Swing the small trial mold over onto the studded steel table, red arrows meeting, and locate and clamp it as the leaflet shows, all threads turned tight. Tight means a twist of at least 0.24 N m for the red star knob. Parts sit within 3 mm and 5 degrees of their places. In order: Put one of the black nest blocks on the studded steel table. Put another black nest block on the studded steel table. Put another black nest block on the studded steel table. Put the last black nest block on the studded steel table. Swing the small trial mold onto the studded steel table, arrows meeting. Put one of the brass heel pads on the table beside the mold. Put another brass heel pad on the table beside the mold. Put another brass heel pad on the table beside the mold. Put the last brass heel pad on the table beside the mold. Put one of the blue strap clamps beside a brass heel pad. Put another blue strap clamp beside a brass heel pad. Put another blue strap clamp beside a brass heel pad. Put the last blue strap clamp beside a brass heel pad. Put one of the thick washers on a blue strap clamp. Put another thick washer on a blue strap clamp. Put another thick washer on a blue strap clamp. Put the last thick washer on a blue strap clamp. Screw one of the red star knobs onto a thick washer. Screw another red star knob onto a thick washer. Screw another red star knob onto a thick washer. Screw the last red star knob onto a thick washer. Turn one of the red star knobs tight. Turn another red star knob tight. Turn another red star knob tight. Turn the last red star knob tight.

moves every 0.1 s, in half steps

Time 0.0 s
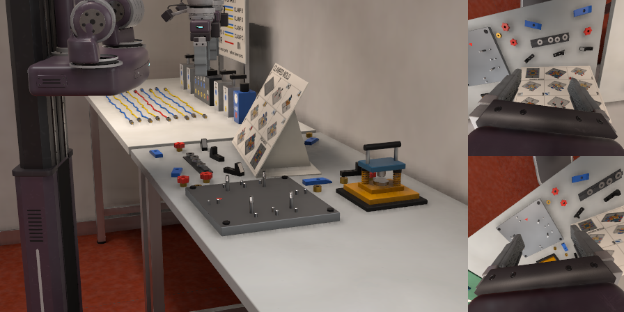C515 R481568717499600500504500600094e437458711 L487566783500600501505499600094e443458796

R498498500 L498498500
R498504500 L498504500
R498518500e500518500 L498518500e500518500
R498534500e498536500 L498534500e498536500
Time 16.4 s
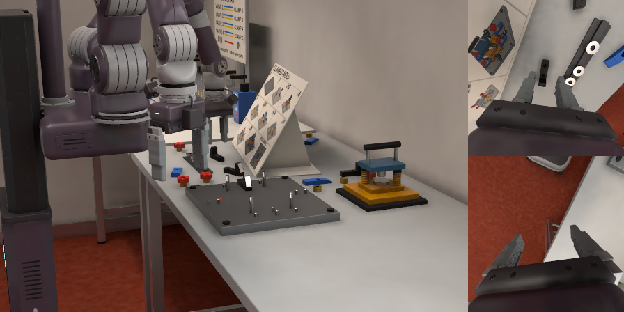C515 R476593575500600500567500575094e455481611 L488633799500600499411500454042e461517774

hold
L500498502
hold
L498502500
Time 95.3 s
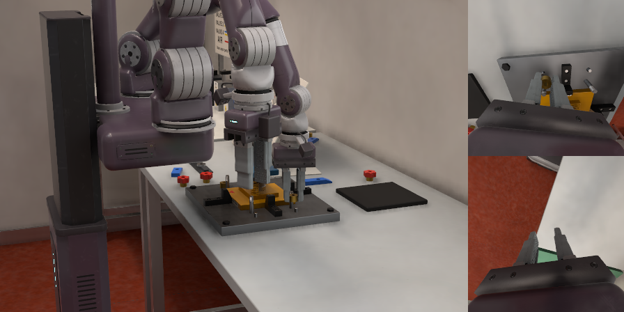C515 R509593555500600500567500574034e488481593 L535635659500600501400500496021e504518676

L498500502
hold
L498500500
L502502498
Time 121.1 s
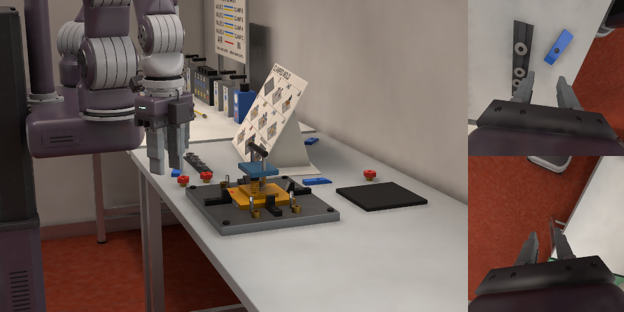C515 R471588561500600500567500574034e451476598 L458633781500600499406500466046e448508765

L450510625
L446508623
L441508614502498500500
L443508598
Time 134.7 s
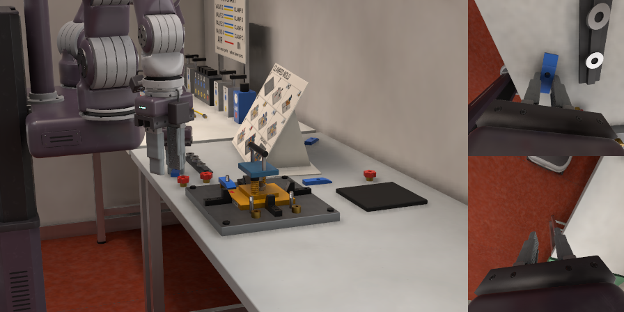C515 R471588561500600500567500574034e451476598 L460646761500600500600500493024e453520756

L500470500
L502438498
L510420479500498500500
L519418454500494500500
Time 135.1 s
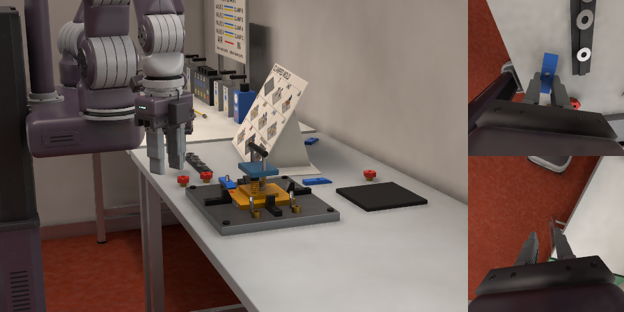C515 R471588561500600500567500574034e451476599 L461635760500600500600500494024e454509753

L535438423500492500500
L545464400500490500500
L549480391498490500500
L547484389498490500500
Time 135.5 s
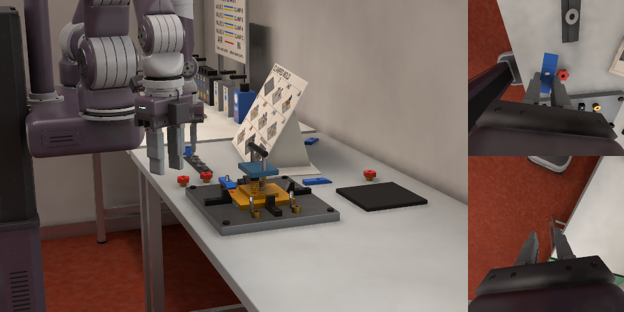C515 R471588561500600500567500574034e451476599 L471625741500600501600500501024e459500736

Re500498500 L547486389498490500500e530490409
L547486389498490500500
L549484387498488500500
L551480387498488500500
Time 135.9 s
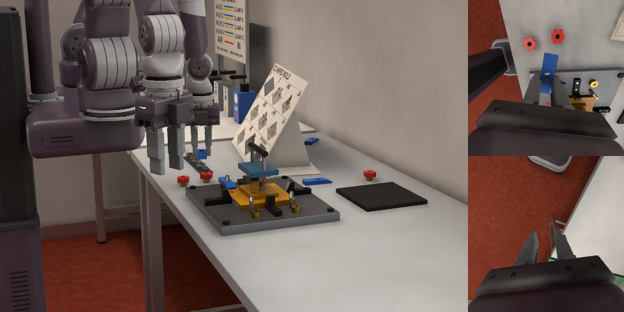C515 R471588561500600500567500574034e451476599 L482622718499600502600500509024e464498716

L551480387496490500500
L553480389496490500500
L552480391496488500500
L552480391498488500500
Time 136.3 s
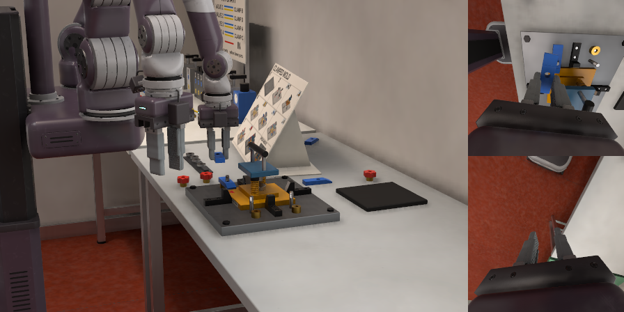C515 R471588561500600500567500574034e451476598 L493618694499600501599501517024e464498701

L553480389498490498500
L553480389496490498500
L553482389496488500500
L551488391498490500500
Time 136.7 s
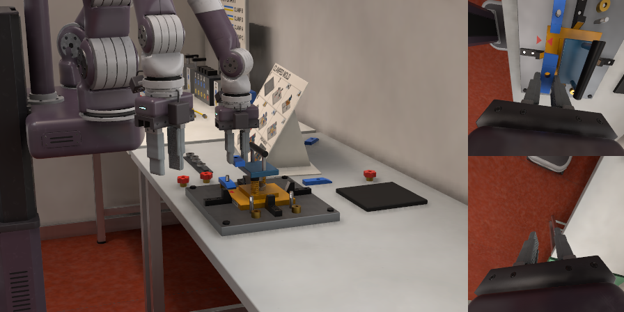C515 R471588561500600500567500574034e451476599 L504614671499600501597500525024e465502688

L543518408498492500500
L531548435498492500500
L516560466
L504556486
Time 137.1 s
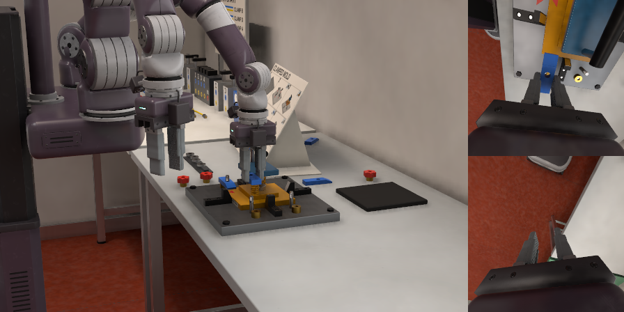C515 R471588561500600500567500574034e451476599 L511622656499600501595501530024e470515679

L498534498
L498510502
hold
hold
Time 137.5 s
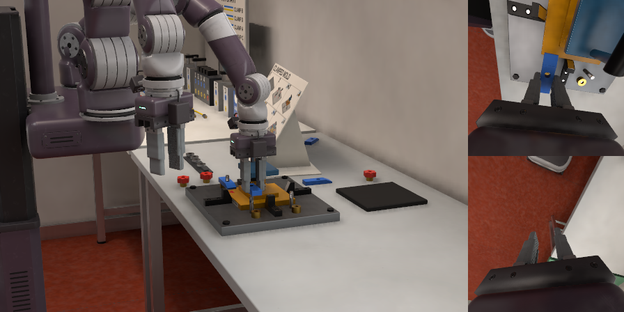C515 R471588561500600500567500574034e451476599 L511627656499600500595501530024e471518679

hold
L498504500
L500508500
L500508502
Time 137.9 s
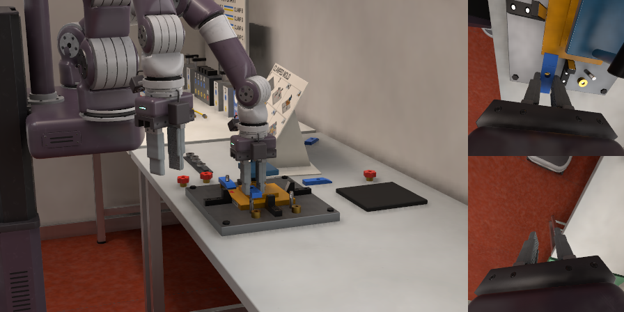C515 R471588561500600500567500574034e451476599 L512628655499600500595501530024e472519678

L500508502
L498510502
L498508500
L498508500
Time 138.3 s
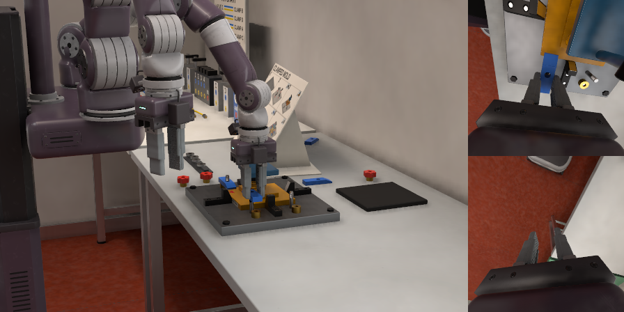C515 R471588561500600500567500574034e451476599 L512631655499600500595501530024e472521678

L498508502
L498508502
L498510502
L498510502
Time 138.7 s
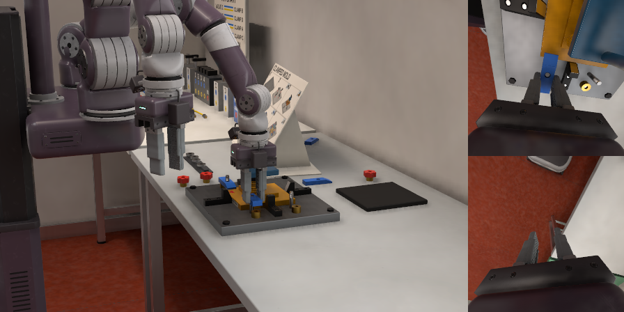C515 R471588561500600500567500574034e451476599 L512633655499600500595501530024e473523678

L498508502
L498508502
L498508502
L500508502
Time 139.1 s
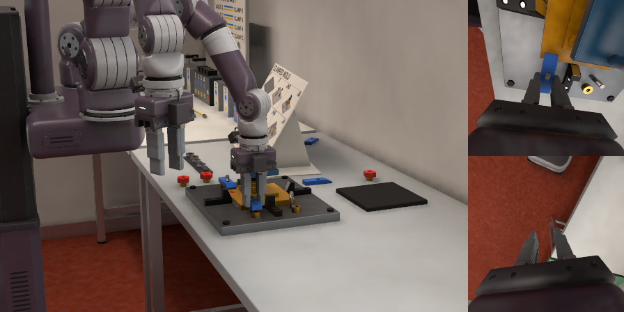C515 R471588561500600500567500574034e451476599 L512636655499600500595501530024e473525678

L498508502
L498510502
L498508500
hold
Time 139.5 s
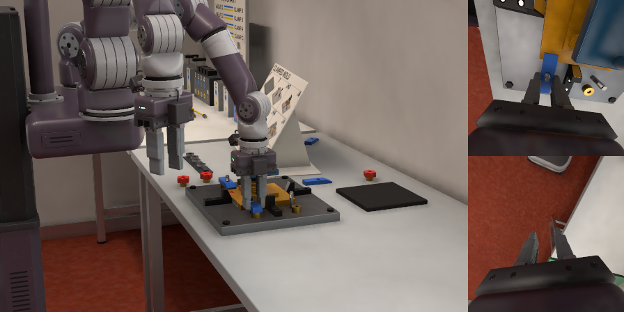C515 R471588561500600500567500574034e451476599 L512637655500600500595500530024e474526677

L500498502
L498498502
hold
hold
hold
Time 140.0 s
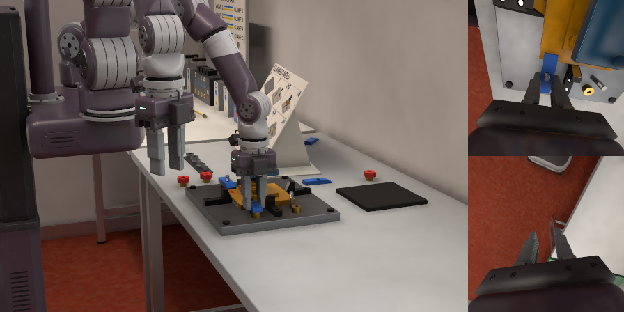C515 R471588561500600500567500574034e451476599 L512637655499600500595500530024e474526677

hold
L498498502500500500512
hold
hold
